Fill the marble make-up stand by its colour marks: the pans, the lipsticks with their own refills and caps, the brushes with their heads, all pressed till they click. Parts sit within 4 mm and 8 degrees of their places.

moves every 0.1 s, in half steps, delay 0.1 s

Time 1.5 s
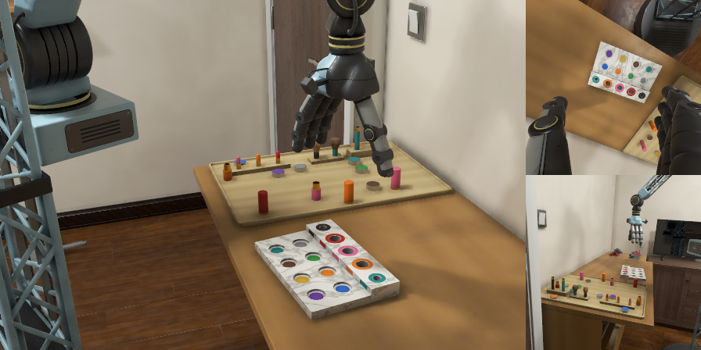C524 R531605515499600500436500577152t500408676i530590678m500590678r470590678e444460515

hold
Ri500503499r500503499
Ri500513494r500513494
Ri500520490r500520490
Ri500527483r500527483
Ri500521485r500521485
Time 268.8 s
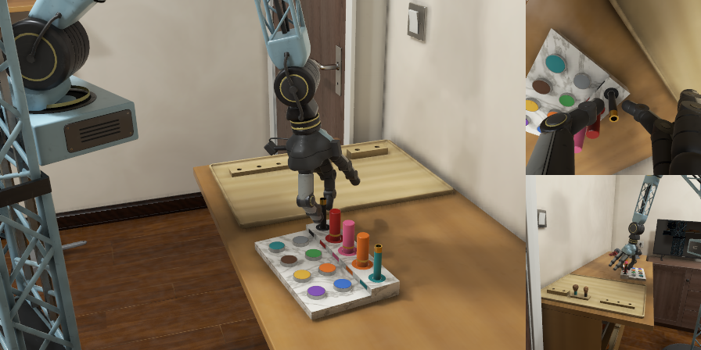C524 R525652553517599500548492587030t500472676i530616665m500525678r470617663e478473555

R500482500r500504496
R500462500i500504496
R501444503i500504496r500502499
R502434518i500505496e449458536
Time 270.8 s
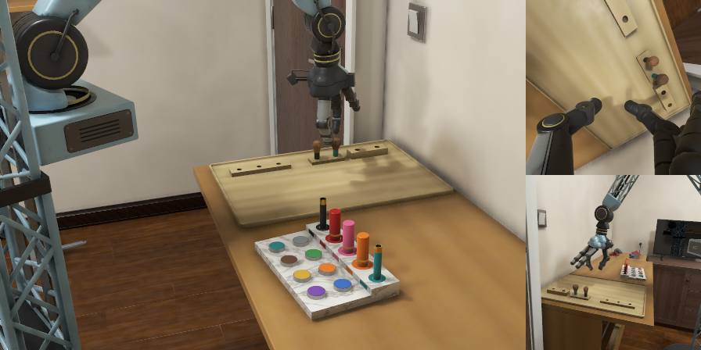C524 R538637631507599508537490592038t500468676i530625657m500529678r470625657e469475603

R518520609503494502500e516544552
R519524597503494502500
R515526582503496502500
R509526554
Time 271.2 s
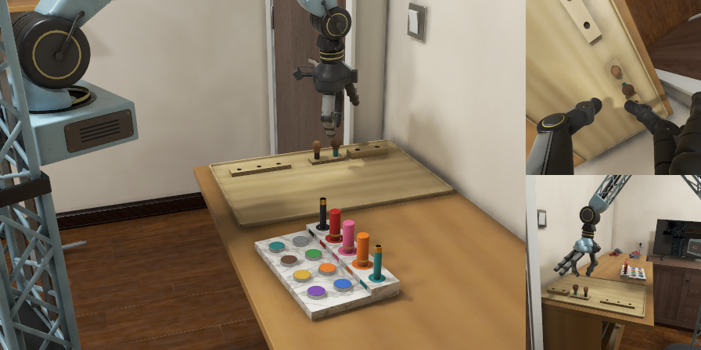C524 R542641653504599509534490594038t500468676i530625657m500529678r470625657e472484614

R506524533
R503518514503498499500
R501510506
hold
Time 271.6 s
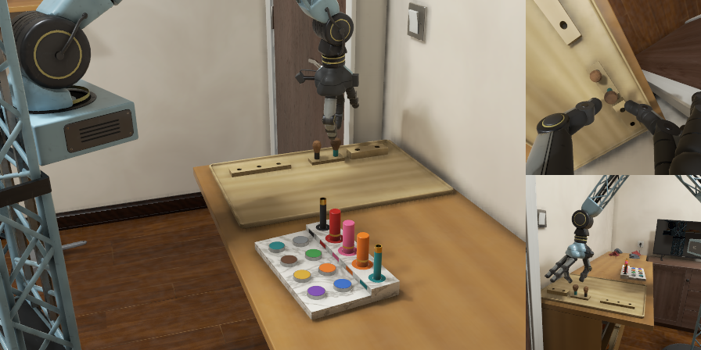C524 R543646662503599510533489594038t500468676i530625657m500529678r470625657e475490619

hold
hold
hold
hold
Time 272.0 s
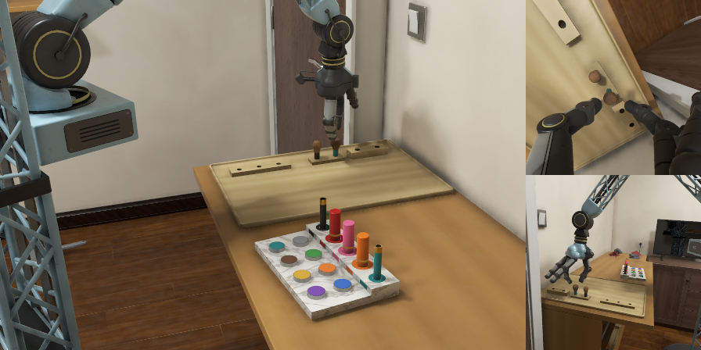C524 R543647662504599511532488594038t500468676i530625657m500529678r470625657e475490618

hold
R501508498
R502516497498502499500
R501534496
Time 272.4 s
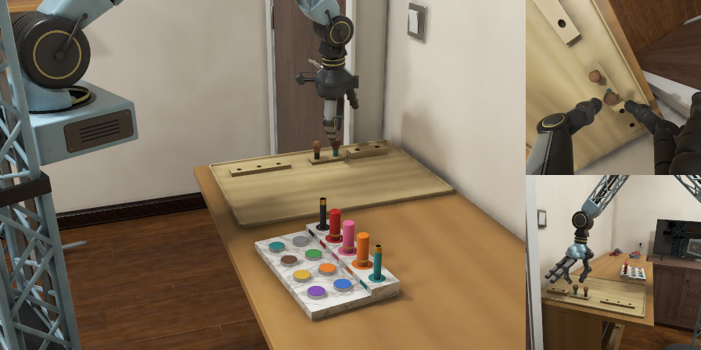C524 R544648661504599511532488594038t500468676i530625657m500529678r470625657e475490618

R498546499
R498556499
R502554501t500502500m500498500
R500542500t500505500m500495500
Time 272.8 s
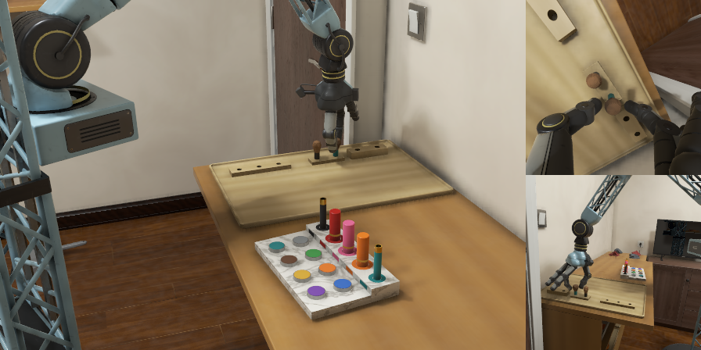C524 R544657661504599510533489594038t500468676i530625657m500529678r470625657e478496620

R500524500m500495500
R499510497t500505500m500495500
Rt500505500m500495500
R500500500t500505500m500495500
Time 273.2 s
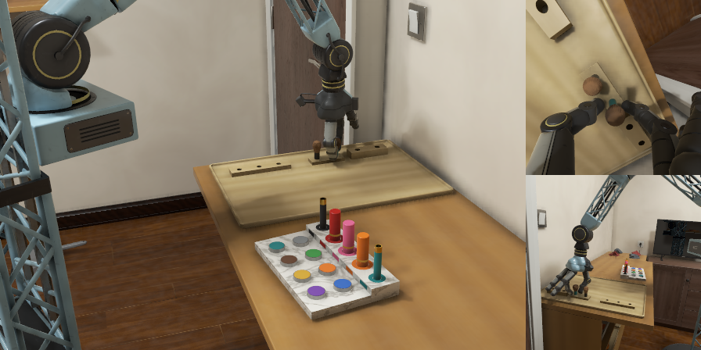C524 R544662661504599510533489594027t500473676i530625657m500524678r470625657e481500621

Rt500501500m500495500
Rt500499500m500495500
Rm500495500
Rm500495500
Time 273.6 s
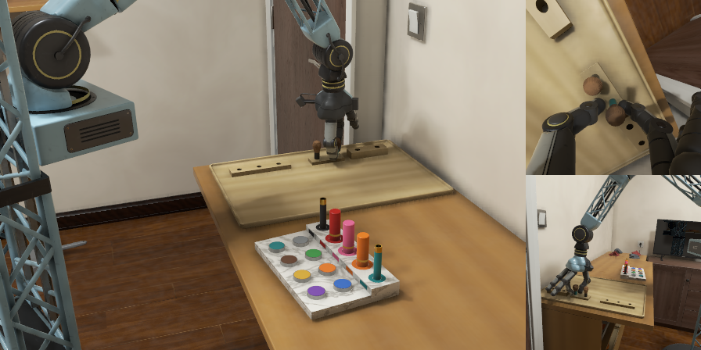C524 R544662661504599510533489594021t500474676i530625657m500518678r470625657e481500621

Rm500495500
Rm500494500
Rm500494500
R500494500t500506498i500499501m500493497
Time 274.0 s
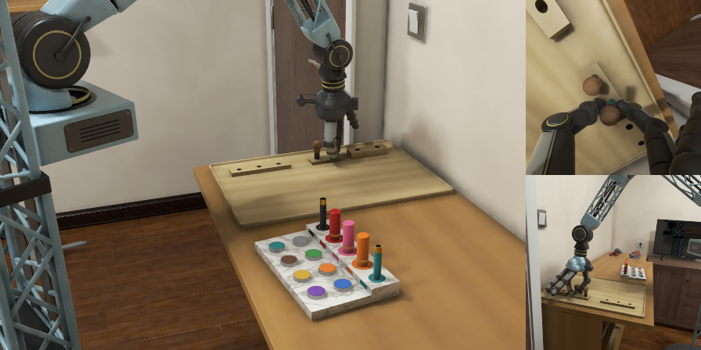C524 R544662661504599510533489594016t500473676i530625657m500513679r470625657e481500621

R500484500t500518494i500494505m500477488r500497503
R499466497t500529487i500493506m500461475r500493506
R499450494t500527487i500492506m500460473r500492507
R500438476t500527487i500492506m500457471r500492506
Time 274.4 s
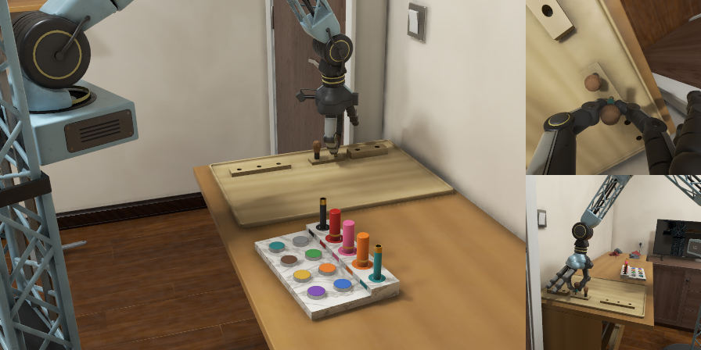C524 R544657661504599510533489594008t500479674i530619661m500510677r470620661e480498621

R501434448t500527488i500492506r500492506
R501442416t500527487i500492505m500456469r500492506e485446447
R502454397499502502500t500528487i500492505m500455469r500492505
R501464392t500530485i500492505m500453465
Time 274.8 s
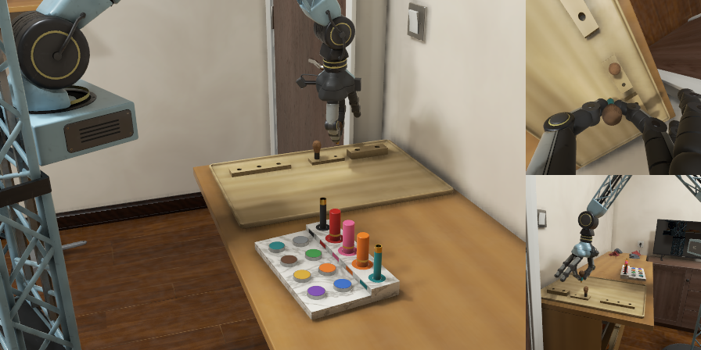C524 R544645649505599510533489594007t500479674i530609668m500510677r470611668e476487613

R502470390499502502500i500492505
R501474387i500492505r500494503
R501478387499502502500i500493504m500453466r500493504
R501480387499502502500
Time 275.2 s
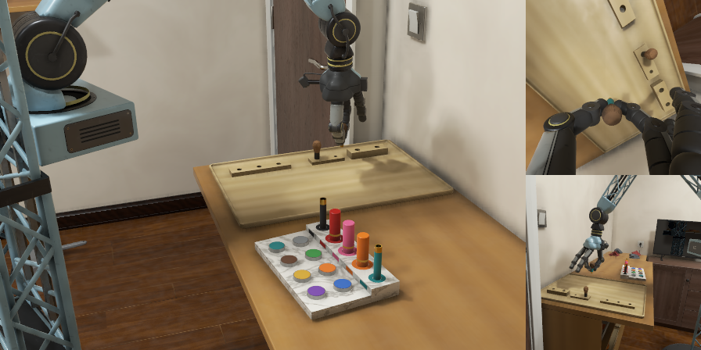C524 R544639626504599510534489593007t500479674i530600674m500510677r470603672e475479599

R501482387500504500500i500498501r500495502
R501484385
R501486385
R501488385499502502500i500499500r500497501e499484441
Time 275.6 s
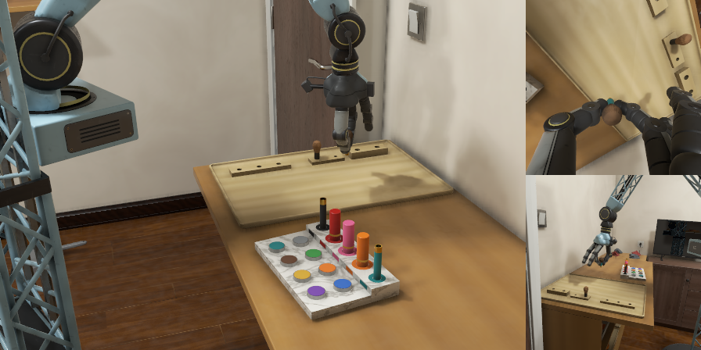C524 R544635603505599510536489593007t500479674i530597676m500510677r470597675e475473584

R500488386
R501490387
R501492385500502500500i500498500
R502492383499504502500
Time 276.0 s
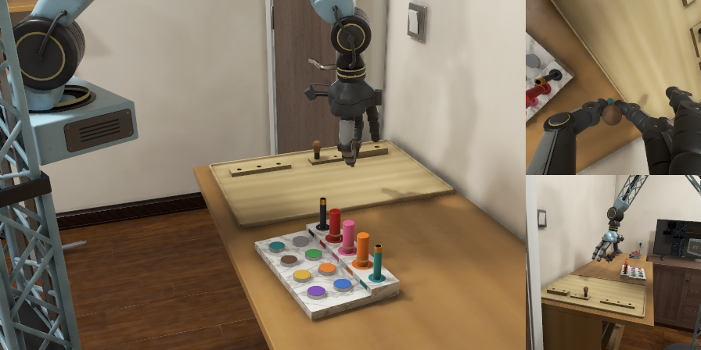C524 R545633580504599510537489592007t500479674i530596676m500510677r470595676e475471571

R501492385
R501494387
R500496386498502499500
R501496385
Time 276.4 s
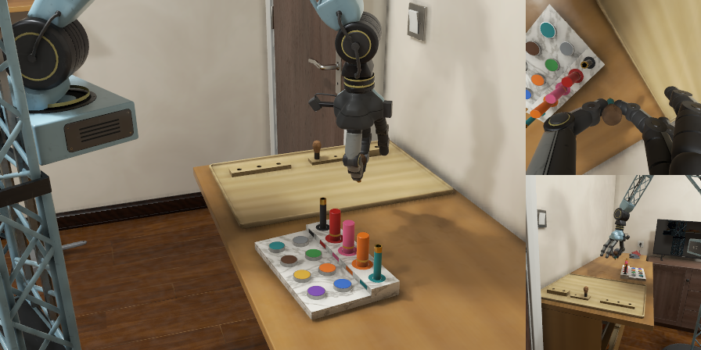C524 R545632557504599510538489592007t500479674i530594676m500510677r470595676e475470557

R501496385500502500500
R501498385500502500500e501510445
R501502385
R501504387497502501500
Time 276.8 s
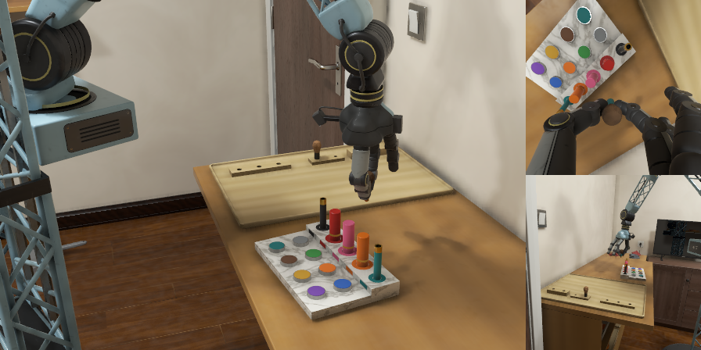C524 R545631533504599510539489591007t500479674i530594676m500510677r470595676e474471544

R500506389497504501500
R499508398
R500510411
R499512434500502500500
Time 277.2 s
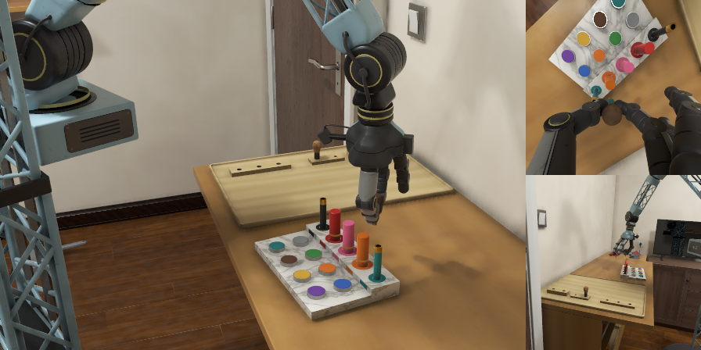C524 R545633511504599510541490591007t500479674i530594676m500510677r470595676e475474534

R500514457
R501512477
R500508490
R499504497
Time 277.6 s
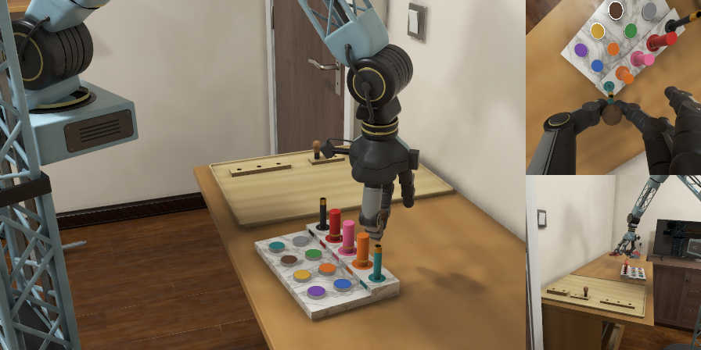C524 R546635503504599510542489590007t500479674i530594676m500510677r470594676e476477527

hold
hold
Rt500530486m500452465
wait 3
R501504506501500503500
R503508509501500506500
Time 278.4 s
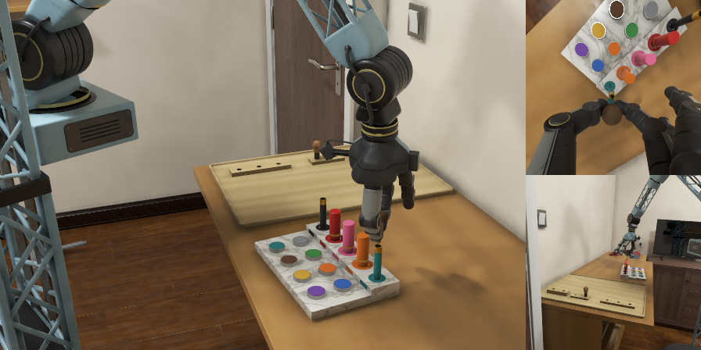C524 R546636503504599510542490590007t500479674i530594676m500510677r470594676e476477527

R504510508
R503508502
R500508500
R500508500
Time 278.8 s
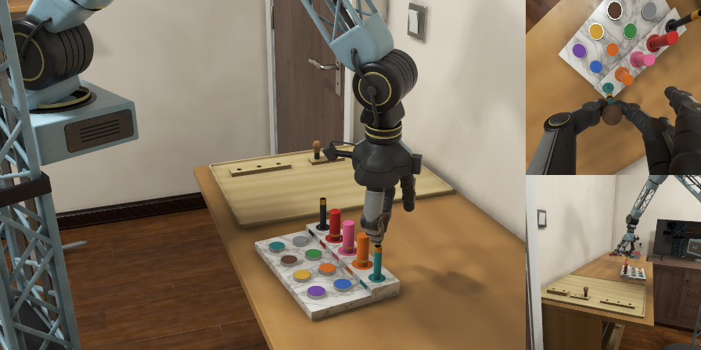C524 R546637504502599510542490590007t500479674i530594676m500510677r470594676e478479528

R501510503
R500508500
R500506500
hold
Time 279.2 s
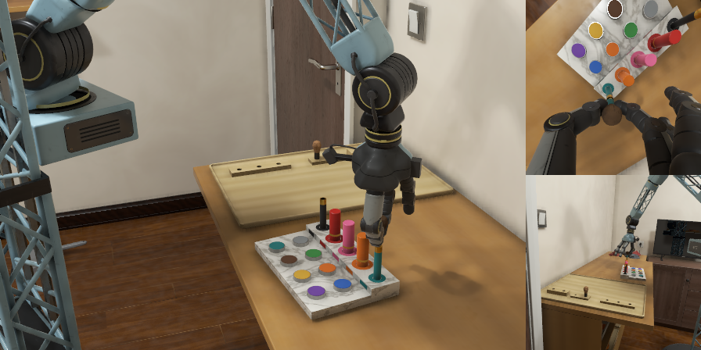C524 R546639504502599510542490590007t500479674i530594676m500510677r470594676e479480527

hold
R499504502
hold
R500506500
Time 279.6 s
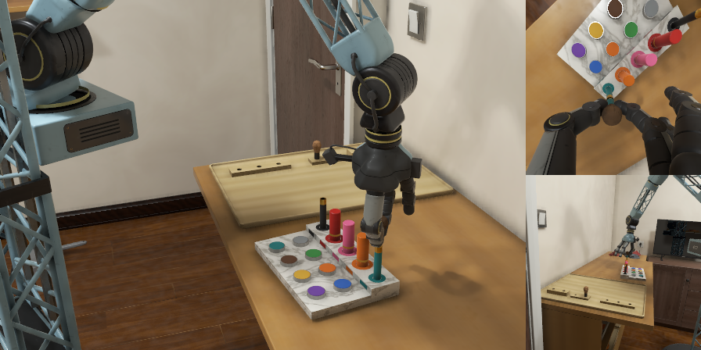C524 R546639504502599510542490590007t500479674i530594676m500510677r470594676e479480527

R500508500
R498512499503500499500
R497512501
R498512499503500499500
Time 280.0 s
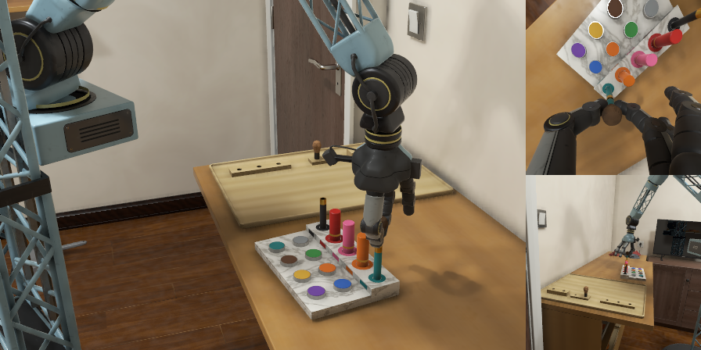C524 R546640504502599510542490590007t500480674i530594676m500510677r470594676e479481527

R499512502
hold
R499512502
hold
hold
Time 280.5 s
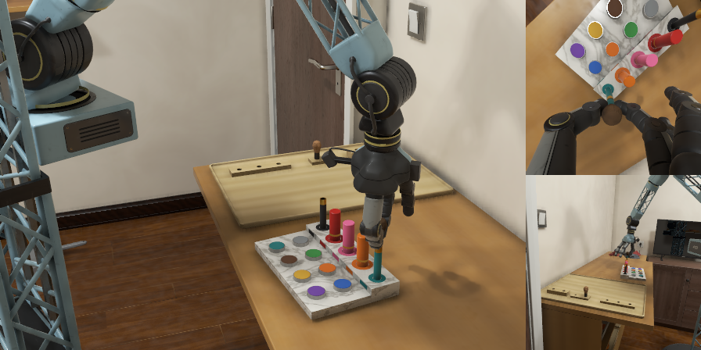C524 R546640504503599511542489590007t500480674i530594676m500510677r470594676e479481525

R498518499503500499500
R498524499504500501500
R498530499506500502500t500530485m500453467
R499534502505500503500
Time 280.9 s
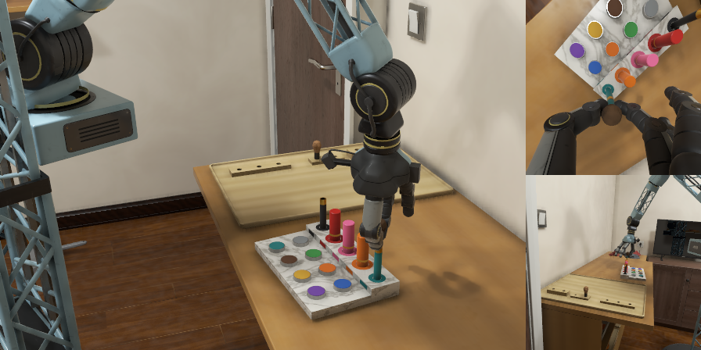C524 R546641504503599513542487590007t500480674i530594676m500510677r470594676e479481524

R499530502503500502500
R496526502
hold
hold
R498516503499500502500t500515494m500473486
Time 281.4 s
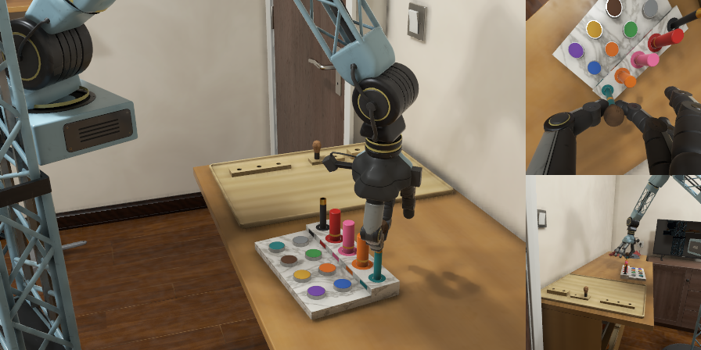C524 R546642504502599514542486590007t500481673i530594676m500511677r470594676e480483522

R499508504494500501500t500499500m500499500
R499504504493498500500m500499500
R499500504494498501500m500499500
R499500502497500501500t500499500m500499500
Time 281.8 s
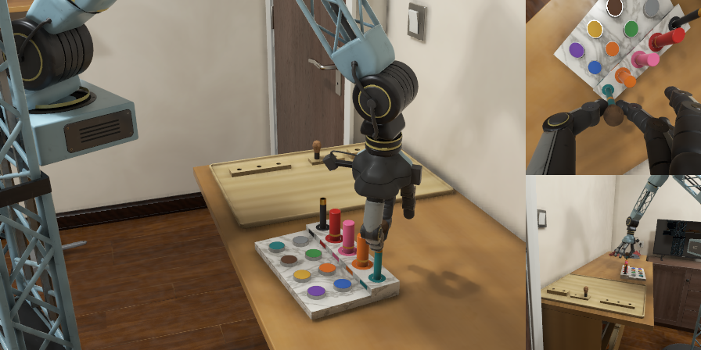C524 R546641504502599512542489590010t500479673i530594676m500513678r470594676e480482525

Rt500499500i500502499m500500499r500502499
Rt500494500i500506498m500505499r500506497
Rt500487502i500517491m500514500r500517491
Rt500483502i500520489m500519500r500520488
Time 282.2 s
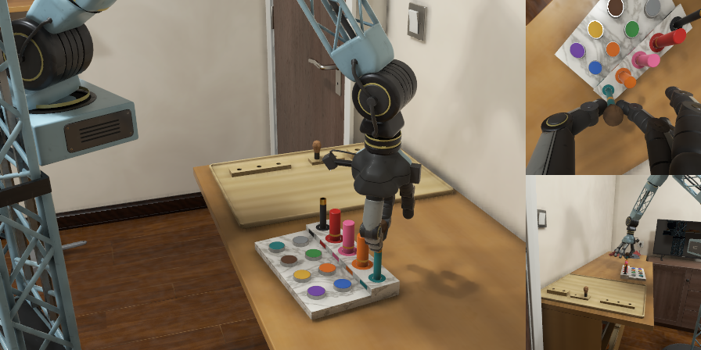C524 R546641504502599510542490590014t500477673i530596675m500515677r470596675e480482526

Rt500488502i500519488m500514500r500519488
Rt500494501i500514490m500506500r500513491
Rt500499501i500508493r500509493
Rt500501501i500505496
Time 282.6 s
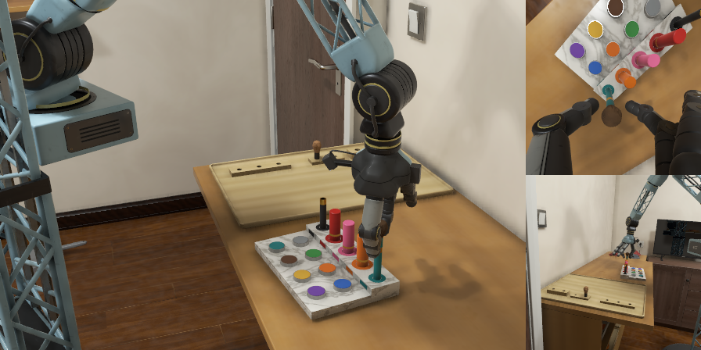C524 R546641504502599510542490590045t500463675i530620662m500531678r470620661e480482526

R500498500t500502500i500503497r500502498
R500492500t500503500r500502498
R500482500t500503500
R500464500r500503497
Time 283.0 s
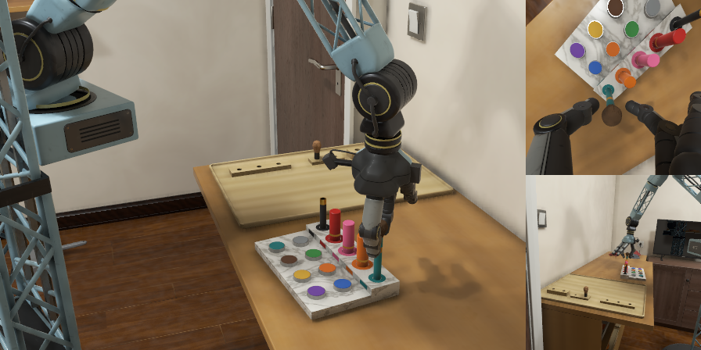C524 R546641504502599510542490590044t500464676i530624658m500531678r470622659e480481526

R500444500
R500420500
R499406504t500501500e459452532
R496414531t500502500m500498500r500503498e461452544
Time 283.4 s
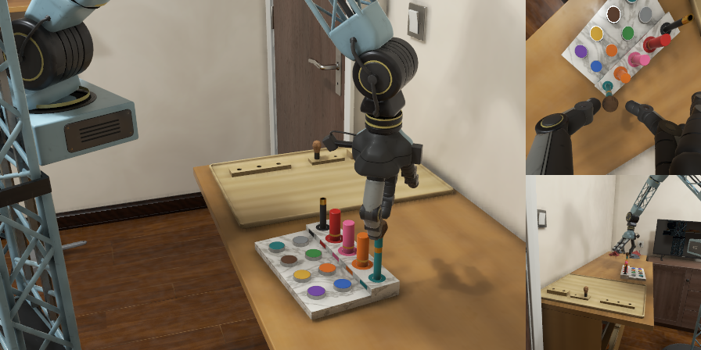C524 R546630504502599510542490590042t500466676i530625657m500531678r470622659e475475529

R494438566t500508498i500496504m500489497r500500499e466458550
R491466595t500502500i500501500m500499500r500502498
R489484609500502500500
R488494615t500498501i500501499
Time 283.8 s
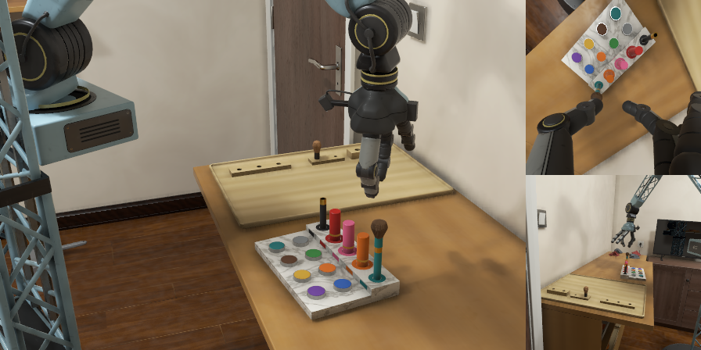C524 R545617515502599510542490590032t500470675i530624658m500525676r470622659e467466538

R489500616500502500500m500502501
R489502616i500501499
R489504616
R488504615501502498500
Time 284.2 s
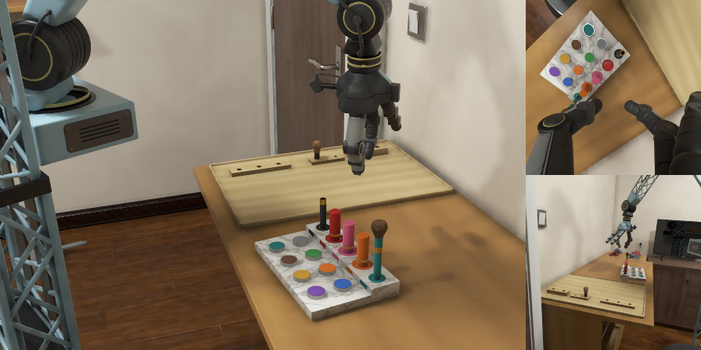C524 R543616539503600510543490590038t500469676i530623658m500530678r470625657e464463549

R488506615
R488510615
R489510616
R488510615502502501500
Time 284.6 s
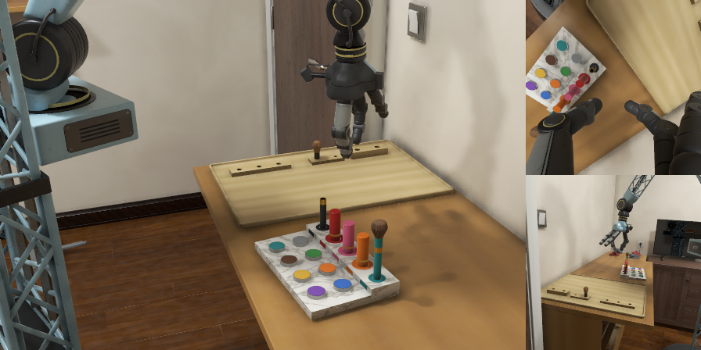C524 R540617562504599510544490589038t500469676i530623658m500530678r470625657e463461560

R488510615
R489514613501502498500
R490516614
R489516613
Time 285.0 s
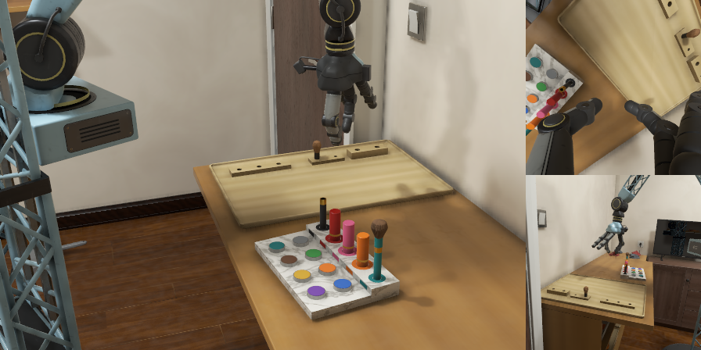C524 R538620585503599510545490589038t500469676i530623658m500530678r470625657e463461571

R489518613501502498500
R489520613
R488520615
R489524613e503522570
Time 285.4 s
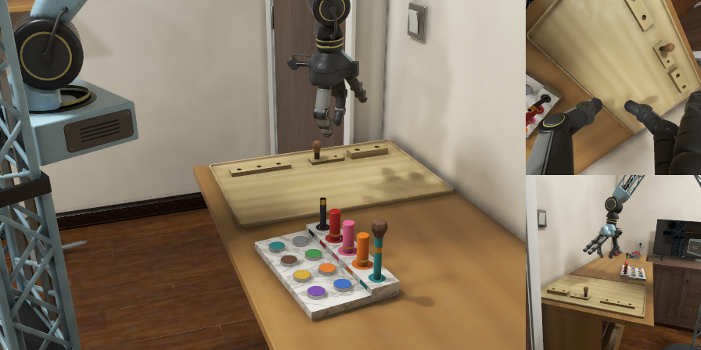C524 R535624608504599510546489588038t500469676i530623658m500530678r470625657e463464584

R489526613501502498500
R489530613
R487534609
R490540604
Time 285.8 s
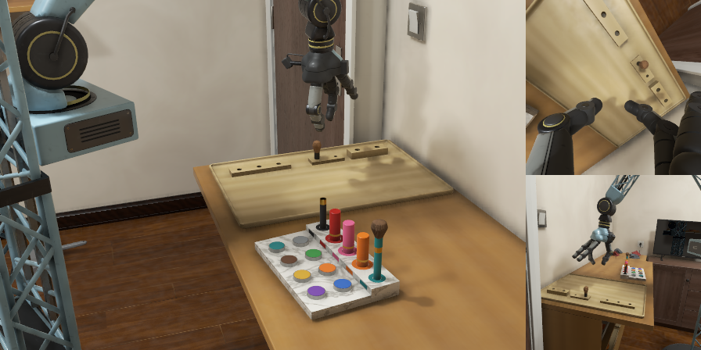C524 R533629632505599509547489588038t500469676i530623658m500530678r470625657e464469598

R491546600
R491552585501502498500
R493554568
R494548542
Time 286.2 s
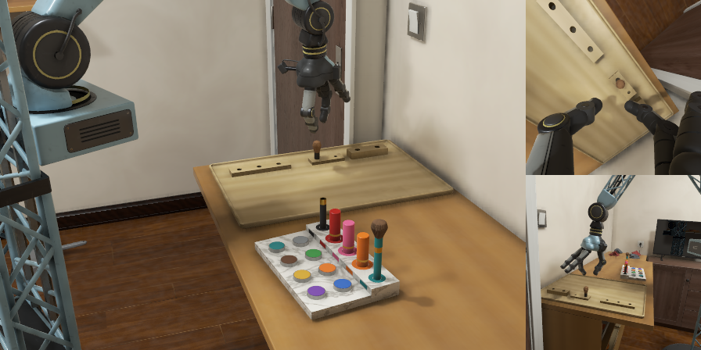C524 R531638652505599509548489587038t500469676i530623658m500530678r470625657e466477612

R498536521
R500522507
R500510500
R500504500
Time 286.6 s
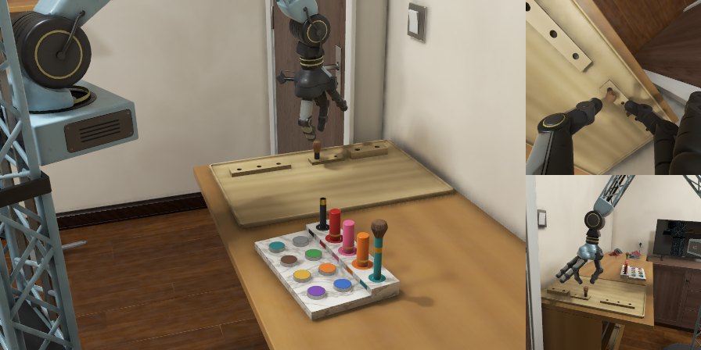C524 R530646658506599509548489587038t500469676i530623658m500530678r470625657e469483618

hold
hold
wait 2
R501508498
R501518498
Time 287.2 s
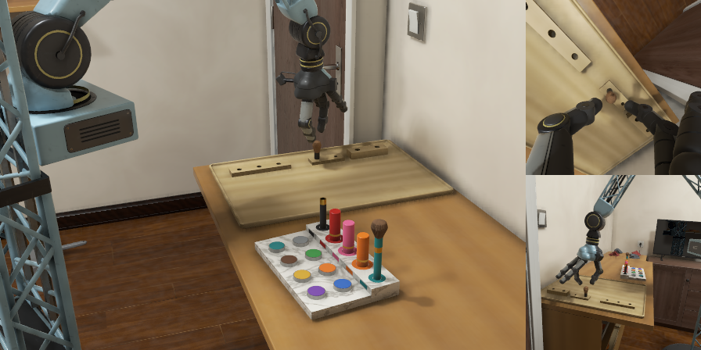C524 R530647658506599510548489587038t500469676i530623658m500530678r470625657e469483618

R501534498
R500546500502500501500
R500554500
R500554500t500502500m500498500
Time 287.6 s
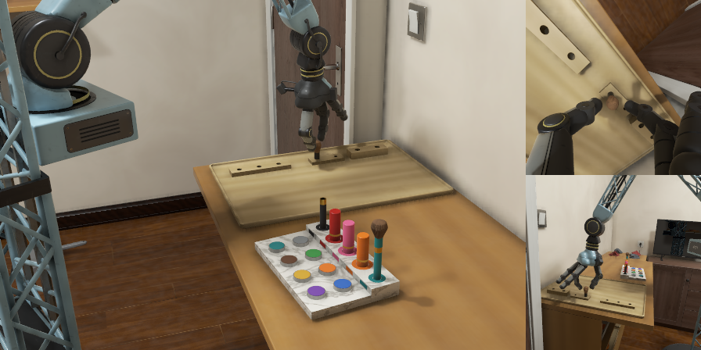C524 R530654657505599510548489587038t500469676i530623658m500530678r470625657e472487618

R498540499t500505500m500495500
R498526499t500505500
Rt500505500m500495500
R500504500t500505500m500495500
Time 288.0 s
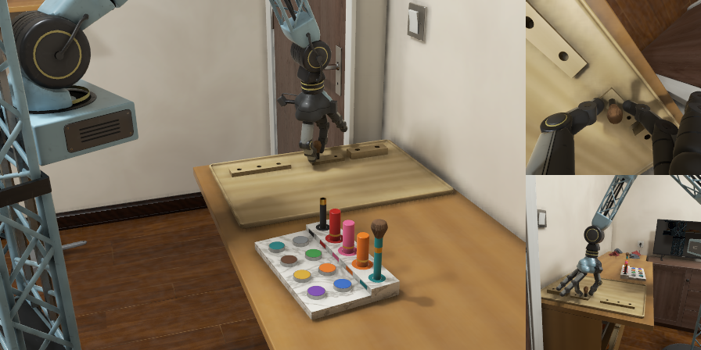C524 R530662657505599510548489587030t500473676i530623658m500526678r470625657e477493620

Rt500505500m500495500
Rt500500499m500495500
Rt500500499m500495500
Rm500495500
Rm500495500
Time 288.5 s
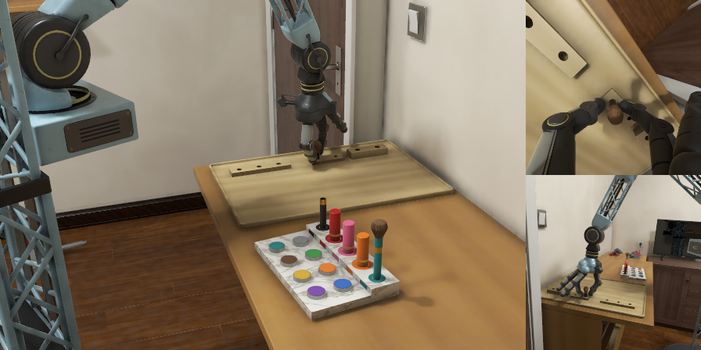C524 R530662657505599510548488587022t500474676i530623658m500519678r470625657e477493620

Rt500500501m500495500
Rt500500501m500495500
Rt500499500m500495500
Rt500500499m500495500
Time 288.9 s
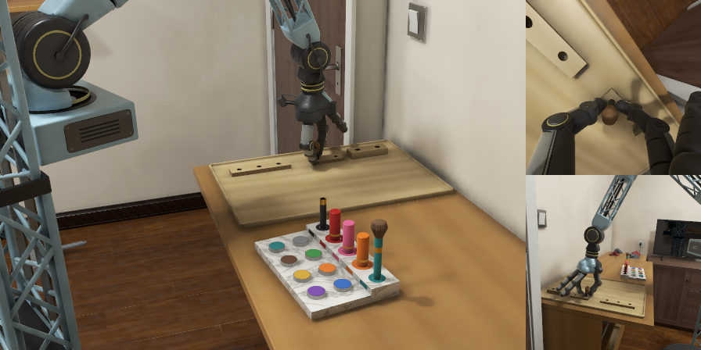C524 R530662658505599510548488587017t500474676i530623658m500513678r470625657e477493620

Rt500509497i500500499m500489495r500498502
Rt500521492i500497502m500473485r500494505
Rt500532486i500495505m500459472r500493506
Rt500536482i500494505m500454466r500492506
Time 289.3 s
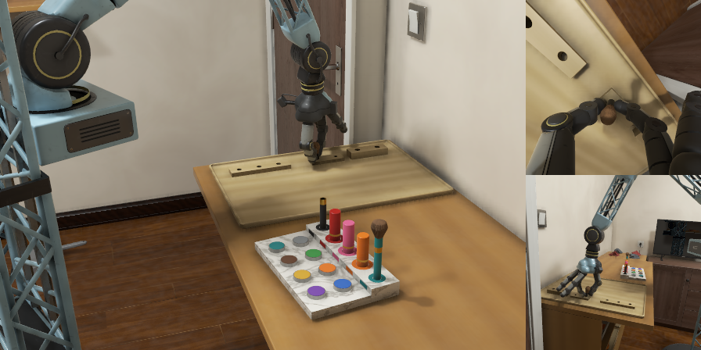C524 R530662658505599510548488587013t500474676i530619662m500510678r470623659e477493620

Rt500537482i500494504m500454467r500492506
R500498500i500493505r500492506
R500492500i500494504r500492505
R500482500i500493504r500492505
